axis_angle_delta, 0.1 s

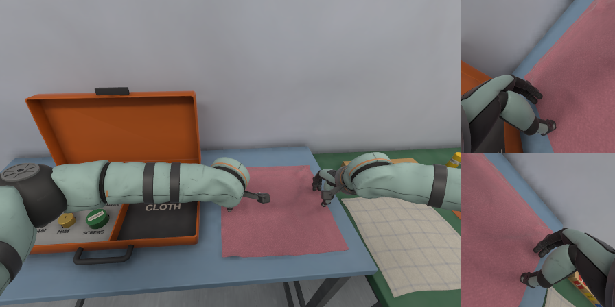R 532 -285 22, 0 0 -100, 100 1 0, 41, tips 13 13 105, 18 66 106, 4 68 105. L 530 -31 23, 0 0 -100, -100 0 0, 42, tips 13 -12 104, 18 -67 105, 3 -67 105. Base. Camera 166 -8 492, 76 -6 -64, -6 -100 1

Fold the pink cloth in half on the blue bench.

right position: 0.0 0.1 -1.2; rotation: 0.86 -0.49 0.15 0.1; gripper: 4.4; thumb: 0.0 -0.2 0.0; index: 0.0 0.1 0.0; middle: 0.0 0.0 0.1
left position: 0.0 -0.1 -1.1; rotation: -0.28 -0.96 0.06 0.2; gripper: 4.3; thumb: 0.0 0.1 0.0; index: 0.0 0.0 0.0; middle: 0.0 0.0 0.0
base: 0.0 0.0 0.0
